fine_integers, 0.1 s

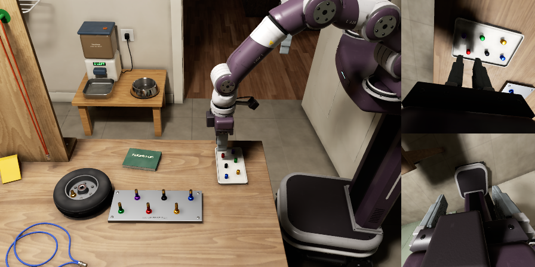R 351 -1 237, 0 0 -100, 0 -100 0, 94. L 514 341 61, -2 0 -100, -22 97 0, 22. Base. Camera 471 1100 747, 11 -75 -65, -99 -15 2
35059,-65,23736,31397,2,-20,9400,51397,34137,6064,3517,-31010,16,2196,0,0,0

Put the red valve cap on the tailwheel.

35039,-52,23741,31396,1,-39,9400,51353,34090,5287,3571,-31104,-18,2196,2,-9,-1
